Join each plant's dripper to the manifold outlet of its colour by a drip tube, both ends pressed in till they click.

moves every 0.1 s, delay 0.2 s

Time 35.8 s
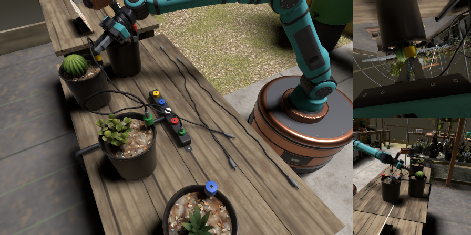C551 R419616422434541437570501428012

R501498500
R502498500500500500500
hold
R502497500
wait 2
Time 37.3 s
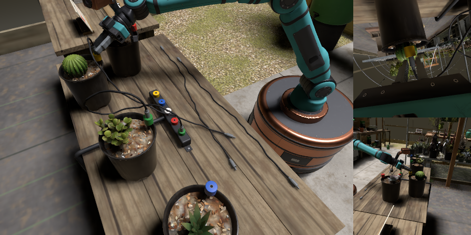C551 R419615422434541437570500428028

R504498503500500499500
R511494508
R526489515503502496500
R545485521508505492500
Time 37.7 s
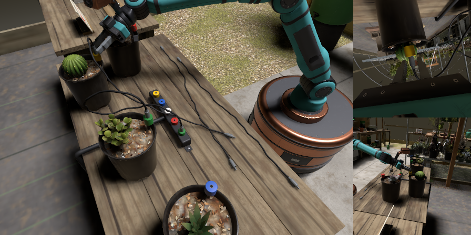C551 R419615423434541437570500428028

R562484521512509487500
R573486518516512482500
R578492511517515479500
R579497503518517476500
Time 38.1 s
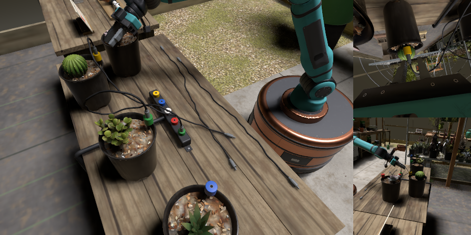C551 R433611429435552444565500424028

R580500496517519475500
R580503487516520474500
R579505479514520475500
R578508471512521475500
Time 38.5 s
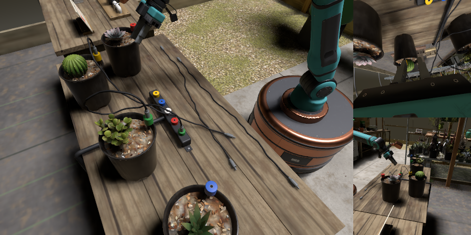C551 R459611429444576467550499413028

R577512464510521476500
R575515458508522476500
R572518453506522477500
R570521449505523478500
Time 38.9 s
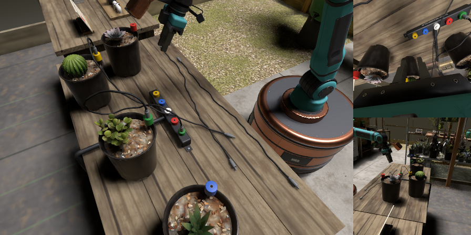C551 R483614420462592488528499404028

R567524446503523478500
R566528445501523478500
R563531444499524477500
R561535444498524477500
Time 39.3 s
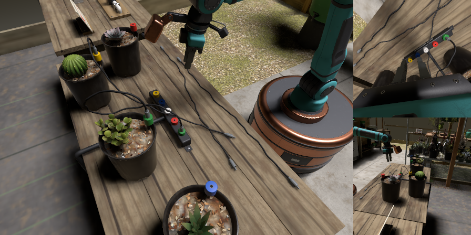C551 R505621403484599499503500400028

R559538444496524477500
R557542444495524477500
R555545446493524477500
R551551449492524478500
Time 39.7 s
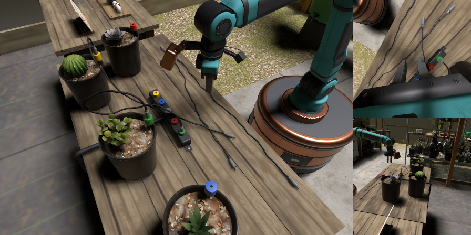C551 R524632385508600498476500403028

R544554455491521480500
R534554464491517484500
R523547475493512488500
R513536486495507492500
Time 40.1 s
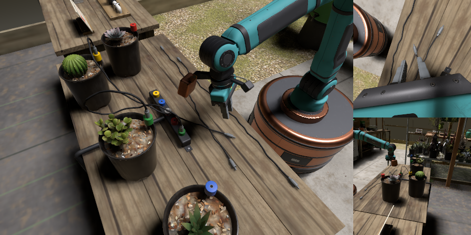C551 R540649369528595485452500412028

R506523493
hold
hold
hold
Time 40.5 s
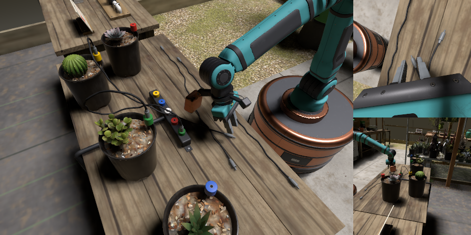C551 R544660364535591477445500417028

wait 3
R500500501
R499500501
hold
R500500501
hold
